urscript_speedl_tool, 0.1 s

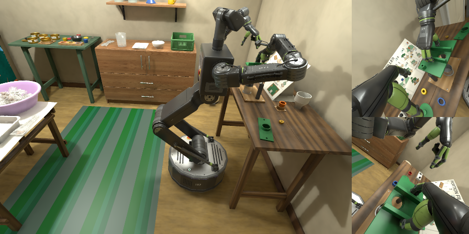R 575 457 1218, 0 100 1, 6 -1 100, 65, tips 15 6 125, 24 86 125, 6 86 125, -10 42 56, -22 41 51. L 548 376 1403, 1 100 1, -84 0 55, 96, tips 15 8 124, 23 -102 125, 6 -102 125, -10 -40 66, -21 -39 59. Base. Camera 1476, 2 60 80, 100 -3 0

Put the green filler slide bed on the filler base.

speedl(in_tool([0.010, 0.007, 0.019, 0.09, 0.03, -0.09]), a=5) # right
rq_move(122) # right
set_thumb([0.000, 0.000, 0.000]) # right
set_index([0.000, 0.000, 0.000]) # right
set_middle([0.000, 0.000, 0.000]) # right
set_ring([0.000, 0.000, 0.000]) # right
set_little([0.000, 0.000, 0.000]) # right
speedl(in_tool([0.000, 0.000, 0.000, 0.00, 0.00, 0.00]), a=5) # left
rq_move(1) # left
set_thumb([0.000, 0.000, 0.000]) # left
set_index([0.000, 0.000, 0.000]) # left
set_middle([0.000, 0.000, 0.000]) # left
set_ring([0.000, 0.000, 0.000]) # left
set_little([0.000, 0.000, 0.000]) # left
set_base([0.000, 0.000, 0.00])
